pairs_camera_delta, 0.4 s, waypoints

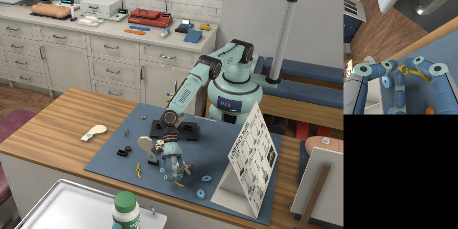R 10 265 1347, 10 96 -26, -12 27 96, 15, tips 0 -14 145, 15 7 145, -15 7 146. Base. Camera 1054, 3 -82 -57

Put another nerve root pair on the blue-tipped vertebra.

position x=+124 y=-56 z=+40 rotation rx=-3.5 ry=-0.4 rz=-3.8 grip=-15 index index_x=-4 index_y=+0 index_z=-1 middle middle_x=+4 middle_y=+0 middle_z=-2
